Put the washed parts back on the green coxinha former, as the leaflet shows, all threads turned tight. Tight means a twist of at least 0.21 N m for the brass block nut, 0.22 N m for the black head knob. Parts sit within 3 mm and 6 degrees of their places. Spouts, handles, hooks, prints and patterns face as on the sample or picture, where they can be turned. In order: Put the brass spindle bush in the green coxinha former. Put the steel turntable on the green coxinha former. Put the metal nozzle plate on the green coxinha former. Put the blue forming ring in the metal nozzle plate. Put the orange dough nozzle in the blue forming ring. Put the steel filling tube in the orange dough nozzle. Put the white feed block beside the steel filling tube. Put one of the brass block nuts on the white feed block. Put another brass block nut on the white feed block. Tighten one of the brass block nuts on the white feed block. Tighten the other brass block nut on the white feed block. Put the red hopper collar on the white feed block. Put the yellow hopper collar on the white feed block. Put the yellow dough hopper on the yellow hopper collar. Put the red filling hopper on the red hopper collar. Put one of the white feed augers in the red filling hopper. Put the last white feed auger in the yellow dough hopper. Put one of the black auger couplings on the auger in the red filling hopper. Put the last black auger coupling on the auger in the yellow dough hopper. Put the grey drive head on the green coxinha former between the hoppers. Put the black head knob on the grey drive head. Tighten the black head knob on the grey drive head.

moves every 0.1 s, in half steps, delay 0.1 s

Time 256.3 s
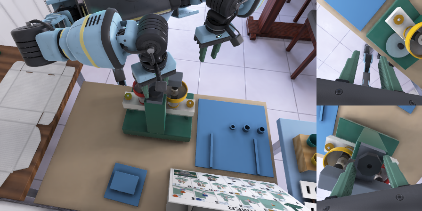C560 R495634339501600499415500448050e420594351 L541635377500600500406500466035e592600431

R500500500501394502500e504516494
R500500500501394502500
R500500500500392500500
R500502500500394500500e502512495
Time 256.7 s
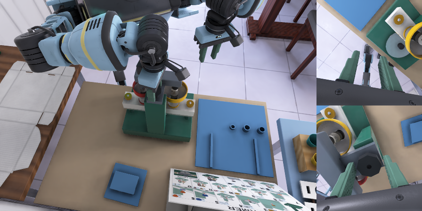C560 R495634339500600499477499403050e421597350 L541635377500600501406500466035e592600431

R498500501500394500500
R500500500500394500500e503508496
R500502500500394500500e501506497
R500500500500394500500e499494503
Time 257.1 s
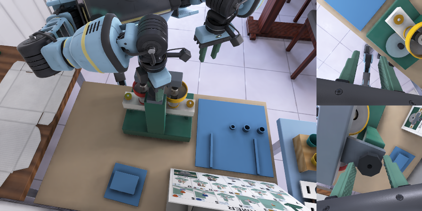C560 R495634339500600499552499415050e422600348 L541635377500600501406500466035e592600431

R500500500500394500500e497492504
R500498500499394498500
R500498500499392498500e501506497
R500502500498394501500e499494503
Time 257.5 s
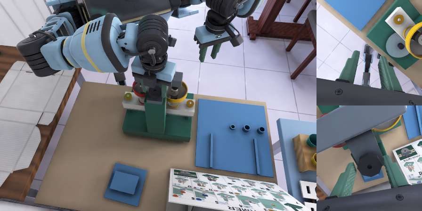C560 R495634339501600499597499477050e422600348 L541635377500600501406500466035e592600431

R500500500498394501500e501494502
R501498502500394500500
R500500500500410500500e503510496
R499502498500450500500
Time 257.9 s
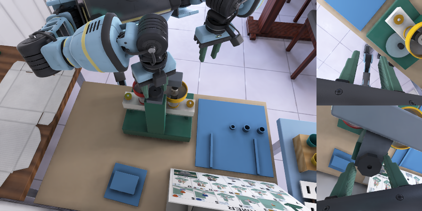C560 R495633339500600499585500552050e422601348 L541635377500600500406500466035e592600431

R500500500500484500500
R500500500
hold
R500500500500502500460
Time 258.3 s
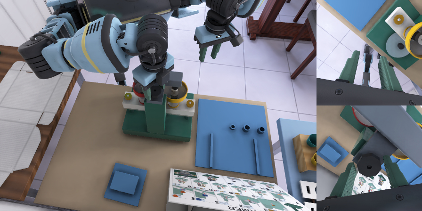C560 R495634339500600499571501570050e422601348 L541635377500600501406500466035e592600431

R500500500500500500460
R500500500500500500460
R500500500500500500490
R500500500500516500490
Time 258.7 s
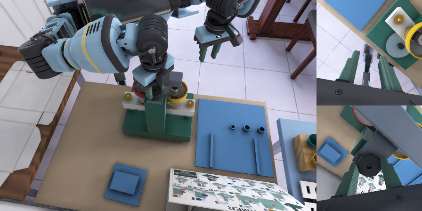C560 R495634339500600499571500570038e422601348 L541635377500600501406500466035e592600431

R500500500500556500490
R500500500500592500500e496484506
R500500500500604500500
R500500500500606500500
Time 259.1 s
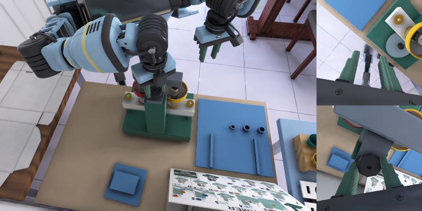C560 R495634339500600499592500539038e422600349 L541635377500600501406500466035e592600431

R500500500500606500500e496486506
R500500500500606500500
R500500500500606500500e495480509
R500500500500608500500
